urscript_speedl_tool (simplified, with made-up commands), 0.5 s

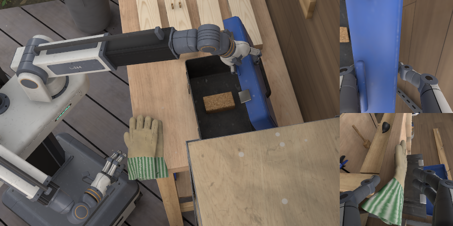R -303 1597 680, 51 21 83, 11 -98 18, 60, tips 0 -39 145, 12 38 146, -12 38 146. L 163 1300 878, 59 79 17, 78 -61 13, 24, tips 0 4 144, 12 -37 146, -12 -38 146. Camera 2496, -7 88 48, 100 8 0

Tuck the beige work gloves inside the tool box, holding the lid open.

right: speedl(in_tool([-0.001, 0.004, 0.035, 0.00, -0.06, 0.01]), a=5)
right: rq_move(133)
right: set_thumb([0.000, 0.000, 0.000])
right: set_index([0.000, 0.000, 0.000])
right: set_middle([0.000, 0.000, 0.000])
left: speedl(in_tool([-0.002, 0.029, 0.023, 0.03, 0.00, 0.00]), a=5)
left: rq_move(246)
left: set_thumb([0.000, -0.006, 0.000])
left: set_index([0.000, 0.007, 0.000])
left: set_middle([0.000, 0.004, 0.000])
